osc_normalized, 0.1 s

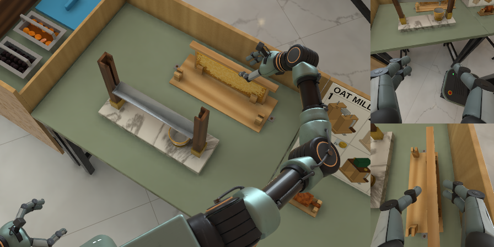R 529 -617 170, 56 31 -77, 49 -87 1, 42, tips 0 -31 146, 12 29 147, -12 29 146. L 363 138 196, 24 -74 -62, -96 -27 -4, 86, tips 0 52 145, 12 -51 147, -12 -50 147. Base. Camera -10 -87 1365, 35 -19 -92, -48 -88 0

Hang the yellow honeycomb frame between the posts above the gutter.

[0.028, 0.015, -0.040, 0.000, 0.000, 0.000, 0.33, 0.000, 0.000, 0.000, 0.000, 0.000, 0.000, 0.000, 0.000, 0.000, 0.000, 0.000, 0.000, 0.000, 0.000, 0.000, -0.36, 0.000, 0.000, 0.000, 0.000, 0.000, 0.000, 0.000, 0.000, 0.000, 0.000, 0.000, 0.000]
